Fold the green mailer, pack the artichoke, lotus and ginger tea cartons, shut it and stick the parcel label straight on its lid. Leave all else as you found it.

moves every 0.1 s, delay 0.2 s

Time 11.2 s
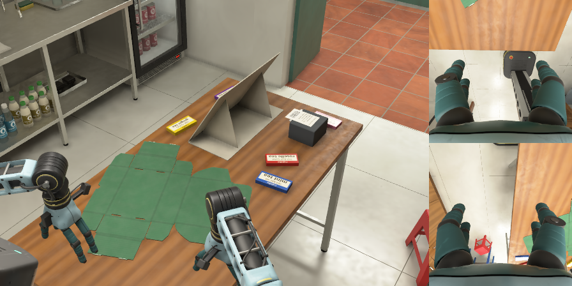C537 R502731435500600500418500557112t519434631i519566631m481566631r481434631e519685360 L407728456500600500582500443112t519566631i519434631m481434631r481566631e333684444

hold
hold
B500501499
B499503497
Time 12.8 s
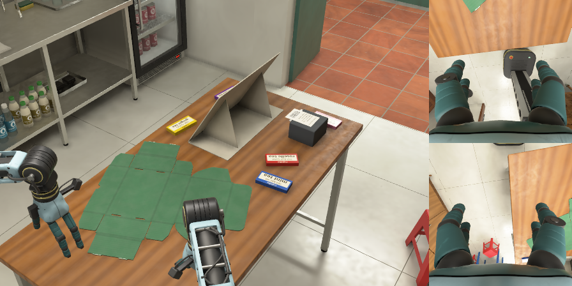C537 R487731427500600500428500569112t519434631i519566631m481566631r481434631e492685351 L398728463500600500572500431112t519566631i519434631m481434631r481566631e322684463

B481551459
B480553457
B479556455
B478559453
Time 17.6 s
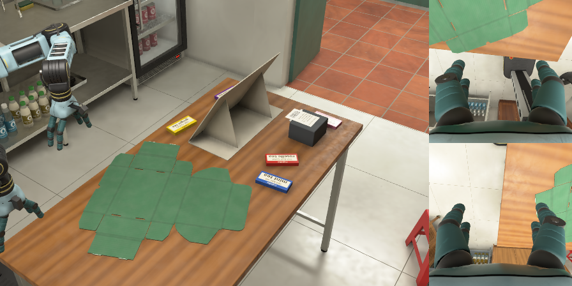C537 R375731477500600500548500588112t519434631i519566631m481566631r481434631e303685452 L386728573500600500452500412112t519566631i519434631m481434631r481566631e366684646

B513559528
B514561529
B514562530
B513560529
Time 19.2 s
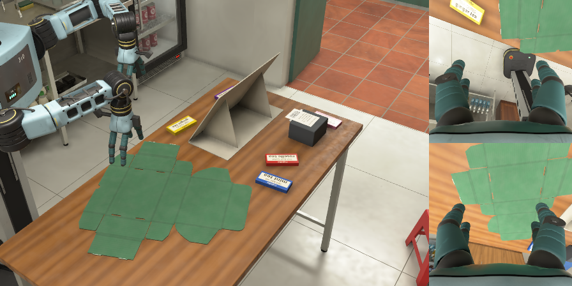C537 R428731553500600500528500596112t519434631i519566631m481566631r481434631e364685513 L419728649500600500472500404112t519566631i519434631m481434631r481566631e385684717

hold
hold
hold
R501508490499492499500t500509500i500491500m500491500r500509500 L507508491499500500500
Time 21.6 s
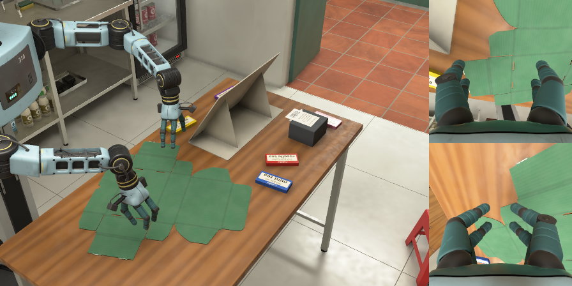C537 R443770510525597491418526551034t519475631i519525631m481525631r481475631e355701504 L460768611503598482478483404112t519566631i519434631m481434631r481566631e407699677

R506531493495478497500 L511540494496499498500
R504528497496481497500 L506528499
R503522500497485497500 L502514501
R501512501
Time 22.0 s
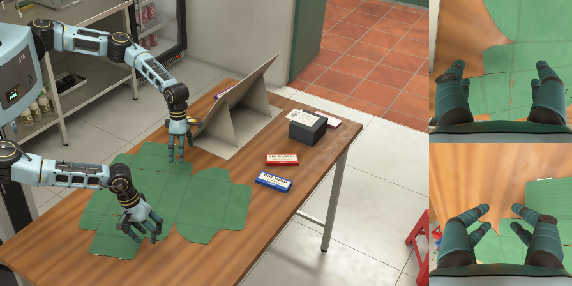C537 R446781507530595493408530526035t519474631i519526631m481526631r481474631e356707506 L465782608504597478479480404112t519566631i519434631m481434631r481566631e407707669

R500505501
L499499500500499499500
hold
hold
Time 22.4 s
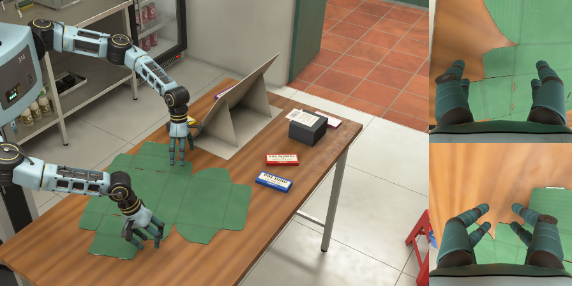C537 R447785507532595494407532519035t519474631i519526631m481526631r481474631e356709507 L465783608506597478479479404112t519566631i519434631m481434631r481566631e407707669

hold
L498499501
hold
R498498501
R497498501
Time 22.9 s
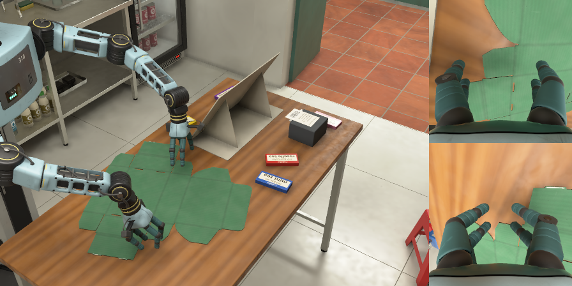C537 R447785507532595494407532519035t519474631i519526631m481526631r481474631e356709507 L465783608506597478479480404112t519566631i519434631m481434631r481566631e407707669

hold
hold
hold
R499499501
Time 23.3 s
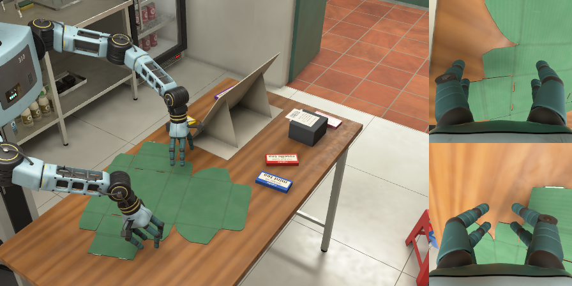C537 R447785507532595494407532519035t519474631i519526631m481526631r481474631e356708506 L465783608506597478479480404112t519566631i519434631m481434631r481566631e407707669

hold
R498502500 L498503500
R497508499 L497509499
R496513498 L497514498
R496515498 L497515498
R496512499 L497512499
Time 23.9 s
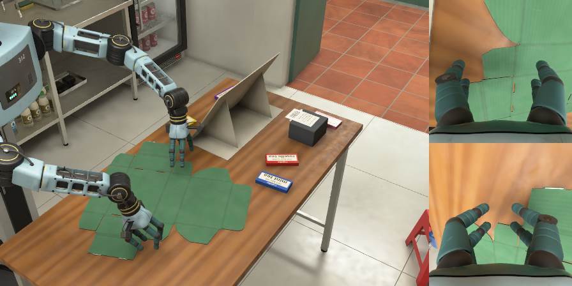C537 R446787506532595494407532519035t519474631i519526631m481526631r481474631e356710507 L465785608506597478479479404112t519566631i519434631m481434631r481566631e407709668

hold
R498502501
L498500500
hold
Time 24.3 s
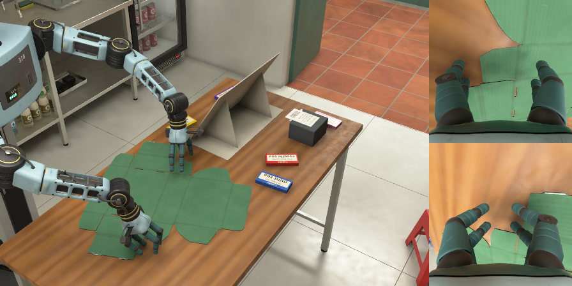C537 R446790506532595494407532519035t519474631i519526631m481526631r481474631e356711508 L465789607506597478479480404112t519566631i519434631m481434631r481566631e406710667

hold
hold
hold
L497498501
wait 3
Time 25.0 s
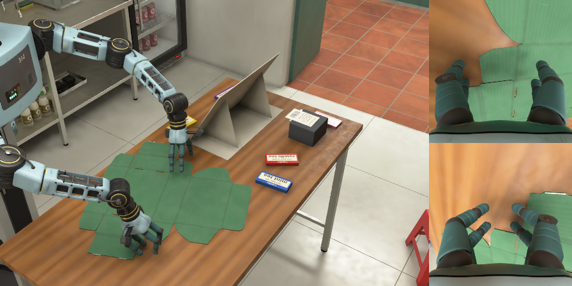C537 R446790506532595494407532519035t519474631i519526631m481526631r481474631e356711508 L464789607506597478479480404112t519566631i519434631m481434631r481566631e406710668

R499500500 L499500501
R499501500 L499501501
R499501501
hold
hold
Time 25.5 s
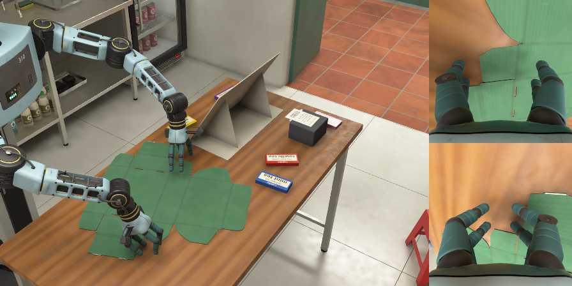C537 R446791506532595494407532519035t519474631i519526631m481526631r481474631e356712508 L464789607506597478479480404112t519566631i519434631m481434631r481566631e406710668

hold
R498500500 L498501501
R498501500 L499502501
hold
R499500501
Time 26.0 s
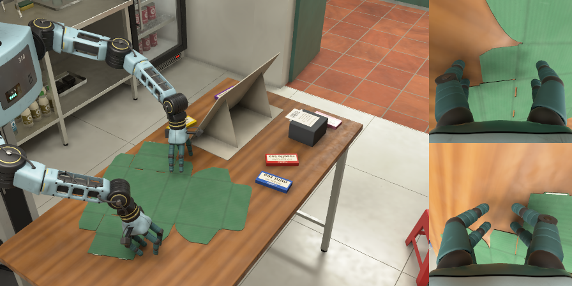C537 R446791506532595494407532519035t519474631i519526631m481526631r481474631e356712508 L464789607506597478479480404112t519566631i519434631m481434631r481566631e406711667

R499500501
hold
Ri500501501
R498500501m500501501 L498499500
R496500501 L496500501500501500500
R492501502 L493500502
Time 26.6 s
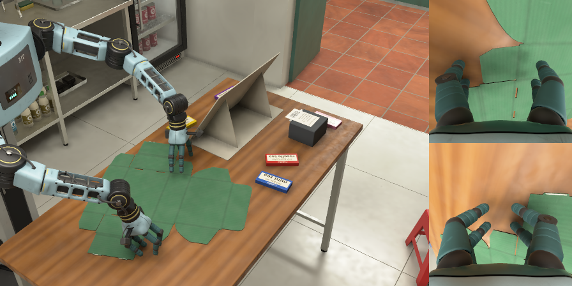C537 R446791506532595494407532519035t519474631i519525631m481526631r481474631e356712508 L464790607506597478479479404112t519566631i519434631m481434631r481566631e406711667

R488501503 L491501502
R485500504500501500500i500503501e492495490 L490500502500501500500
R483500504500502500500m500503501 L490500502500502500500
R482501504500503500500i500504501m500504501 L491500502500503500500
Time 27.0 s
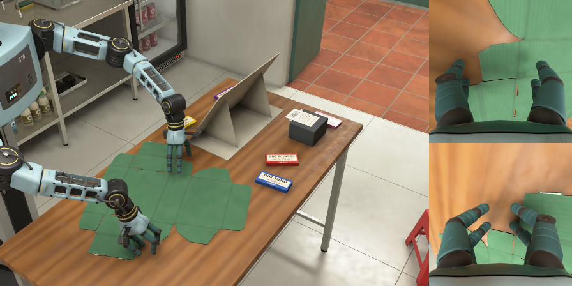C537 R443791507532595493407533519034t519474631i519524631m481524631r481474631e354711505 L462790608506597478478480405112t519566631i519434631m481434631r481566631e406710670

R482501504 L491499503
R482501504500502500500 L491499503499502500500e501496506
R481501505501502500500i500505500m500505500 L490499502499502500500
R481501505501503500500 L491500502500503500500
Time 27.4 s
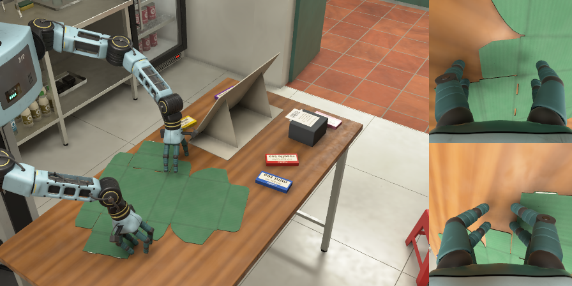C537 R437791508532594492408533522034t519474631i519524631m481524631r481474631e349709501 L459790608506597478475480405112t519566631i519434631m481434631r481566631e406710673

R481501505 L491500502
R482501504500503501500i500505501m500505501 L491500502500502501500
R482501504 L491499502499502501500
R482501505500503500500 L491499503499503500500
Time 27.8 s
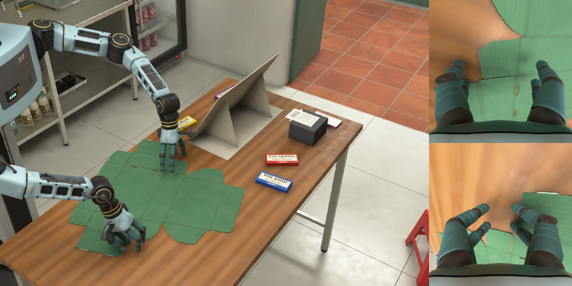C537 R431791509532594492409533525035t519474631i519526631m481526631r481474631e345708497 L456790609505597478473480406112t519566631i519434631m481434631r481566631e406708675

R482501504 L491500502500503500500
R482501505500502500500 L491500502
R482501504500502501500 L491500502500502500500m500501500
R483501504500503501500i500504501 L491499502500502500500
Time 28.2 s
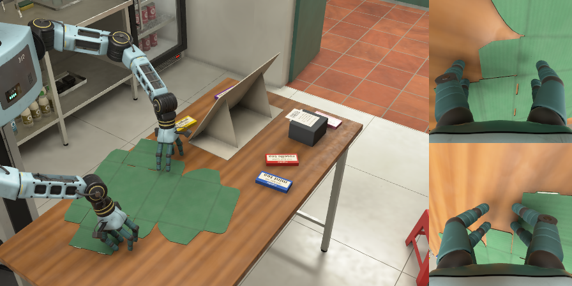C537 R425791511532594491410533527036t519474631i519526631m481526631r481474631e341708494 L453790609504597478469480407112t519566631i519434631m481434631r481566631e406708677

R486501503 L493499502
R491499503 L496497501
R497485502 L499483500
R500470504500500499500e499485496 L501469499
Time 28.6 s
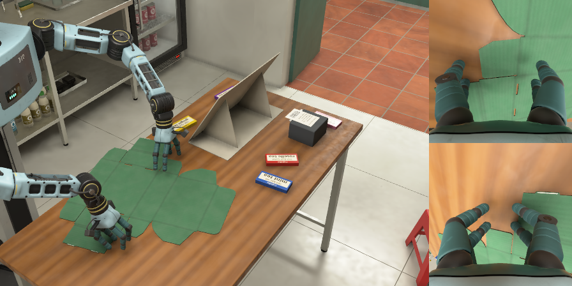C537 R420791512530595490410532530036t519474631i519527631m481527631r481474631e338707493 L451790610504597478468480408112t519566631i519434631m481435631r481566631e405708679

R496466518i500499500m500499500e498485496 L498468501502500501500m500499500
R488475536500500498500i500497499 L491477503504500501500
R480487552499500497500m500497499 L485489505506500501500
R476494560499500497500 L481498506507500501500
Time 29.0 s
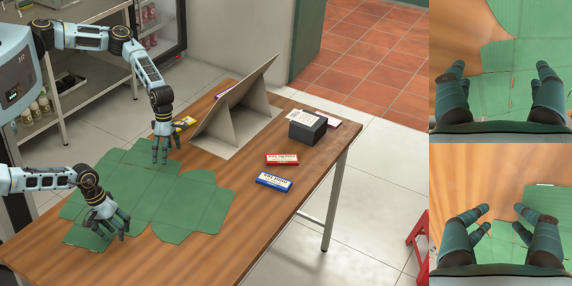C537 R419782517532594490411534530038t519474631i519529632m481528632r481474631e337703491 L450780610503598479468482407112t519566631i519434631m481434631r481566631e406703681

R474498563499500497500 L480502506507500501500
R474499564499500497500i500499500m500499500 L478504507508500502500
R474499565499500497500 L478504507508500502500
R474499565499500496500 L478504507508500502500
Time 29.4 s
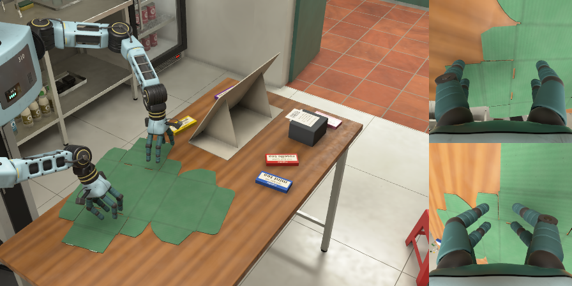C537 R411780539536593488412538529036t519474631i519527631m481526631r481474631e340705493 L444780612502599488468489406112t519566631i519434631m481434631r481566631e406701682

R473499564499500496500e529513524 L479504506507500501500
R473499564 L480504506507499501500
R473499564499500497500 L485503504
R473499564499500497500 L490501503503500501500
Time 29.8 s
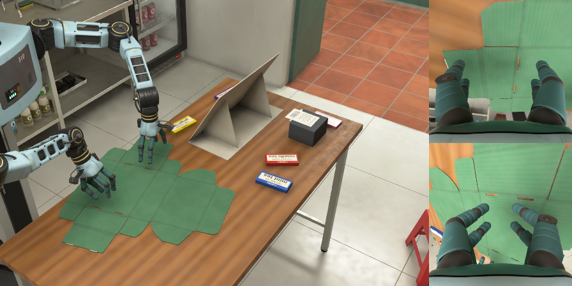C537 R402780561540591487414542529036t519474631i519526631m481526631r481474631e350710501 L437782615501600497469497405112t519566631i519434631m481434631r481566631e406701682

R473500564499499496500
R471501562499499496500
R466507557499500497500 L499499500501500500500
R462513549499500497500
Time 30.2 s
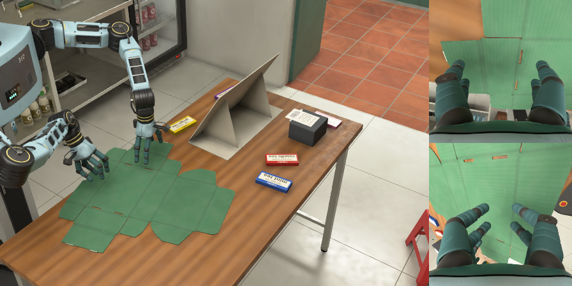C537 R392780584544589485416546528036t519474631i519526631m481526631r481474631e360718517 L434783615500600500469500405112t519566631i519434631m481434631r481566631e406701682

R464515538500500497500
R470513526
R481508514
hold
